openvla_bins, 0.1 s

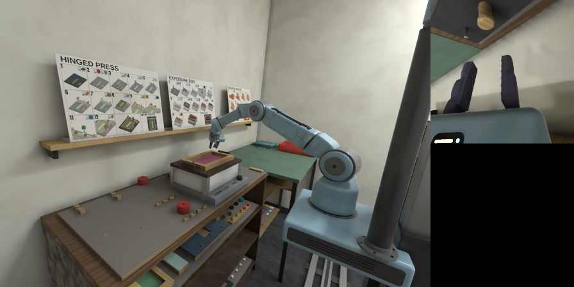R -27 21 1316, -25 75 61, -92 2 -40, 34. Base. Camera 1254, 6 -98 -21

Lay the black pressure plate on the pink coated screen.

127 134 130 128 128 128 122 128 128 128
